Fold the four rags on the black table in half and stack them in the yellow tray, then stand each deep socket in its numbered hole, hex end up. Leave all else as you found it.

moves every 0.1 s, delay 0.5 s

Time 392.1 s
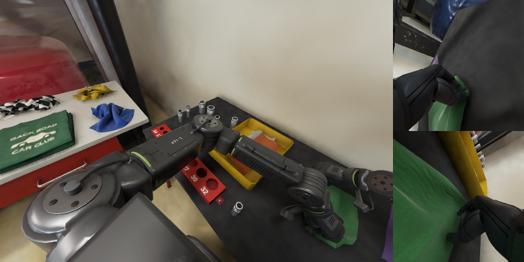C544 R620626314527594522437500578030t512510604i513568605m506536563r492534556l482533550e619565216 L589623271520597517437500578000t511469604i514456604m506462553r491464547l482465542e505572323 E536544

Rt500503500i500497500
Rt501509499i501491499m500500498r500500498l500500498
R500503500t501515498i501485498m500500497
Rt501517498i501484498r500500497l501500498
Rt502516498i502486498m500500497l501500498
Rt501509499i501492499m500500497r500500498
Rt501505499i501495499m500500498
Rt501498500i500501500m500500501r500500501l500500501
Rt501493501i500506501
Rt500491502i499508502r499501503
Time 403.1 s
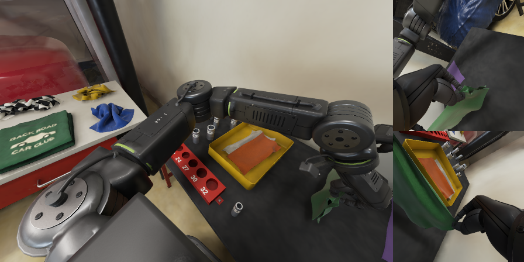C544 R625580313527594522437500578000t513535604i514548605m506538554r492536549l482534544e619547214 L581580278520597517437500578000t511469604i514456604m506462553r491464547l482465542e498548329 E536544

hold
hold
hold
hold
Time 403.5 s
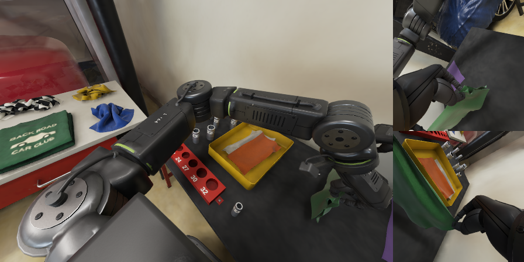C544 R625580313527594522437500578000t513535604i514548605m506538554r492536549l482534544e619547214 L581580278520597517437500578000t511469604i514456604m506462553r491464547l482465542e498548329 E536544

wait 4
B502503500
B506514500
B512528500
R496499504500500500500 B518541499
L496499504 B522550499
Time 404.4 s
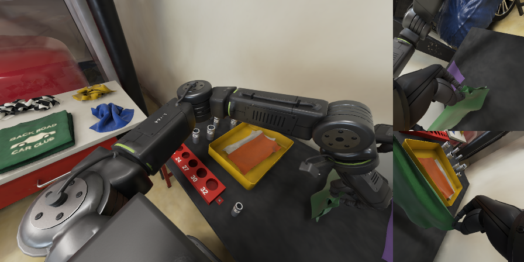C544 R625580313527594522437500578000t513535604i514548605m506538554r492536549l482534544e619547214 L581580278520597517437500578000t511469604i514456604m506462553r491464547l482465542e498548329 E536544

R498499501 B524554500
B523552500
B520546500
B515535499
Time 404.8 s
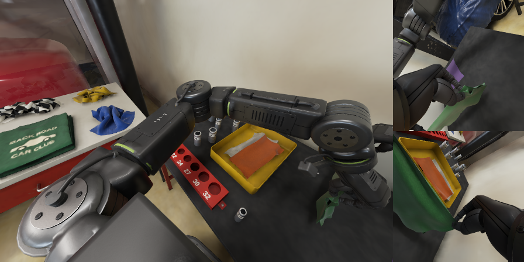C544 R624580314526594522437500578000t513535604i514548605m506538554r492536549l482534544e619547214 L581580279520597517437499578000t511469604i514456604m506462553r491464547l482465542e497548329 E536544

B509521500
hold
hold
hold
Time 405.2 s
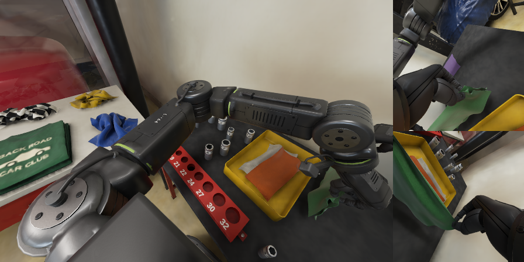C544 R625580312526594522437500578000t513535604i514548605m506538554r492536549l482534544e621547211 L582580277520597516437500578000t511469604i514456604m506462553r491464547l482465542e500548326 E536544

hold
hold
hold
hold
